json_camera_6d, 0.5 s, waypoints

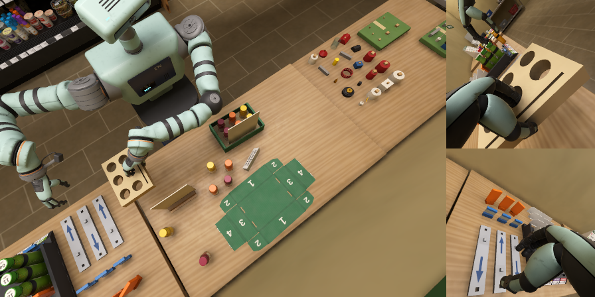R -564 161 713, 7 32 94, 1 95 -32, 45, tips 13 10 105, 18 68 106, 3 68 105. L -336 76 799, 7 33 94, 81 -57 14, 26, tips 13 -19 104, 18 -57 105, 3 -57 105. Base. Camera 956, -6 -32 -95
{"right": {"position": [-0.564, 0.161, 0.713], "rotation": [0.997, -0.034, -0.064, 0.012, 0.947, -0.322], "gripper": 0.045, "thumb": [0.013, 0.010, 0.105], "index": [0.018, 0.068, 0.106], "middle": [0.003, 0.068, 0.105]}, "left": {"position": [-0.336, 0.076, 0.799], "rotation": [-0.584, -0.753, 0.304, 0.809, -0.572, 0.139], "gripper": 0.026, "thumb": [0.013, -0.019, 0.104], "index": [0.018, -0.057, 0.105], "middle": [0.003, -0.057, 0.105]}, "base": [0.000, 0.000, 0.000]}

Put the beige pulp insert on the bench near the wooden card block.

{"right": {"position": [-0.563, 0.161, 0.713], "rotation": [0.997, -0.034, -0.063, 0.012, 0.946, -0.323], "gripper": 0.045, "thumb": [0.013, 0.010, 0.105], "index": [0.018, 0.068, 0.106], "middle": [0.003, 0.068, 0.105]}, "left": {"position": [-0.327, 0.115, 0.913], "rotation": [-0.577, -0.758, 0.304, 0.814, -0.565, 0.135], "gripper": 0.011, "thumb": [0.014, -0.033, 0.101], "index": [0.018, -0.047, 0.103], "middle": [0.004, -0.053, 0.103]}, "base": [0.000, 0.000, 0.000]}
